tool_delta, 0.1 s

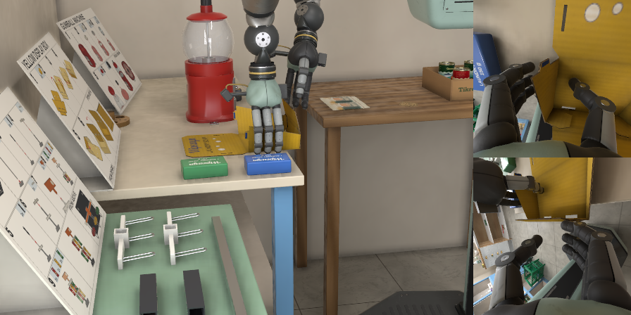R 138 368 1594, -18 74 -65, -10 64 76, 32, tips 0 -25 145, 23 23 146, 0 24 147, -23 24 147. L 49 438 1443, 1 100 -8, -14 8 99, 55, tips 0 37 145, 23 -36 147, 0 -36 147, -23 -36 147. Base. Camera 460, -1 31 95, 100 3 0

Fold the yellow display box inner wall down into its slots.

R510517490497502499501t500499500i500500500m500500500r500500500 L500499506502500500504t500503501i500500500m500500500r500500500 B500500500
